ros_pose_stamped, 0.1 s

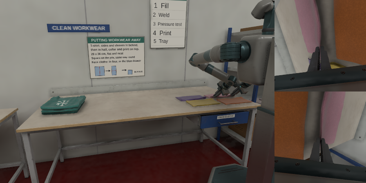R 532 -232 830, 71 1 -71, 71 0 71, 5. L 532 -37 830, 71 0 -71, -71 0 -71, 5. Base. Camera -856 1016 1285, 95 -19 -24, -20 -98 -2
right_pose: {position: {x: 0.5323, y: -0.2318, z: 0.8297}, orientation: {x: 0.652, y: 0.654, z: 0.272, w: 0.269}}
right_gripper: {position: 0.0046}
left_pose: {position: {x: 0.5319, y: -0.0371, z: 0.8299}, orientation: {x: -0.654, y: 0.652, z: -0.271, w: 0.271}}
left_gripper: {position: 0.0046}
base: {forward: 0.0000, left: 0.0000, turn_left: 0.000}

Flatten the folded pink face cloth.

right_pose: {position: {x: 0.5323, y: -0.2317, z: 0.8296}, orientation: {x: 0.652, y: 0.653, z: 0.275, w: 0.271}}
right_gripper: {position: 0.0053}
left_pose: {position: {x: 0.5317, y: -0.0372, z: 0.8297}, orientation: {x: -0.653, y: 0.653, z: -0.271, w: 0.271}}
left_gripper: {position: 0.0198}
base: {forward: 0.0000, left: 0.0000, turn_left: -0.001}
